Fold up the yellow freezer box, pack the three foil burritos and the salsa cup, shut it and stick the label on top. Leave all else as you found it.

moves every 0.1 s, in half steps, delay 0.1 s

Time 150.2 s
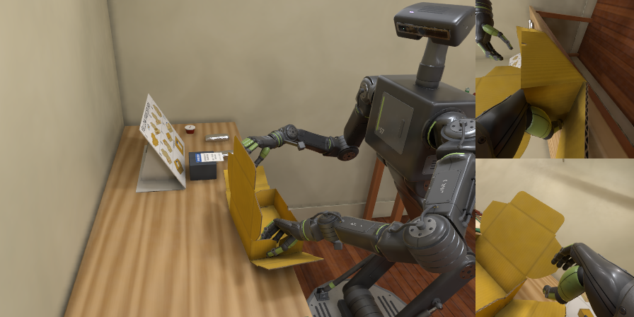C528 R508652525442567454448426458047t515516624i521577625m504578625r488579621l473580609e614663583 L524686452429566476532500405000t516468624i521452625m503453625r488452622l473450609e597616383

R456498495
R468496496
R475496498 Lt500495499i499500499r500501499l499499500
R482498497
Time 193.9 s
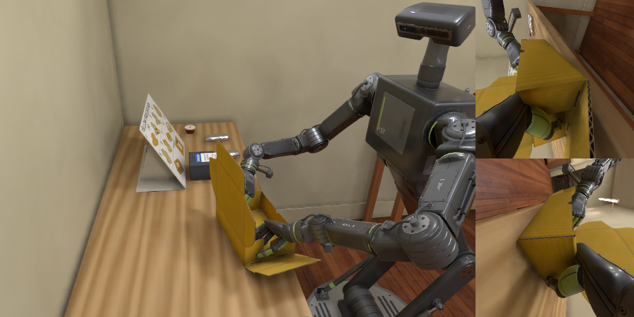C528 R498684503440574468533486407006t517534623i521554623m505556625r487558622l473560609e580651578 L517686451427563475533500405000t515468624i521450625m504455625r488453621l472449609e594616385

R493528498t499508498i500501500r500498499
R492532496m500498499
Rt499508498l499497499
hold
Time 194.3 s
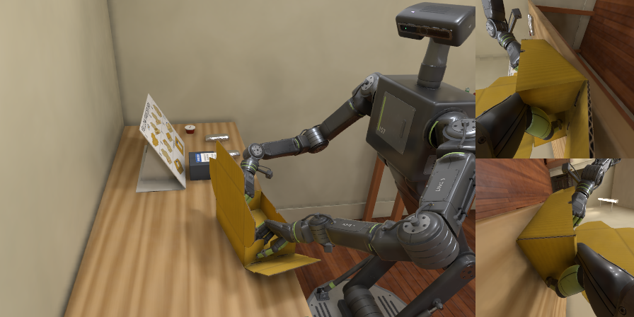C528 R498684503440573467533485407008t517533624i521555623m504555625r487558621l474559609e580651578 L517685451427563475533500405001t515468624i521450625m504455625r488453621l472449609e594616385

Rt499508498
Rt499508498l499498500
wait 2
R492536496
R490540495t499508498
hold
R493540498
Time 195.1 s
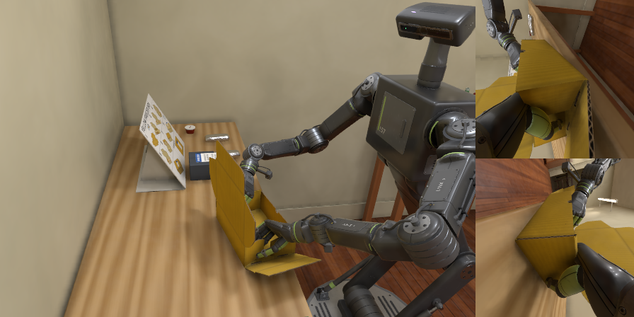C528 R497685503440573467533485407008t516532624i521555623m504555624r487557621l474559610e579651577 L517685451427563475533500406001t515468624i521450625m504455625r488453621l472449609e594616385

hold
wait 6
R496532501
R498524501
R500516503 L500506500498500501500
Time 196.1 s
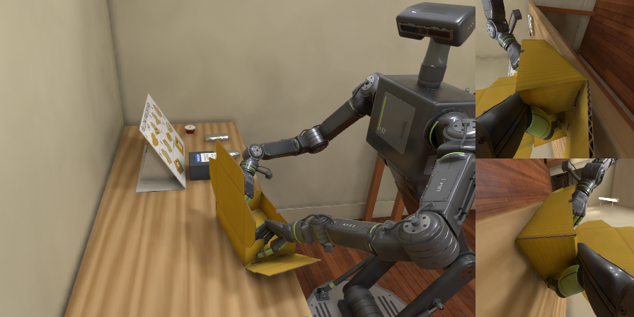C528 R497685503440573468533486407008t516532624i521555623m504555624r487557621l473559610e579651577 L517685451427563475533500405000t515468624i521450625m504455625r488453621l472449609e594616385

R501510504 L502504499500500500500
R504502505 L499502498502500499500
R505496506 L499500498502500499500
R505496506
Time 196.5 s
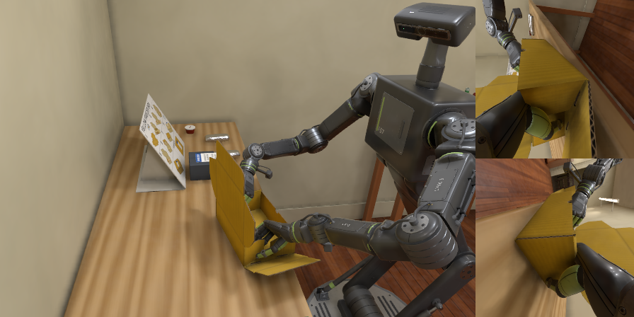C528 R497684503440573468533486407009t516532624i521555623m504555625r487557621l473559610e580652579 L516686451428565475533500406000t514468624i521451624m504455625r488453621l472449609e593615385

R505496503
L504500499
L504500499500500500500
hold
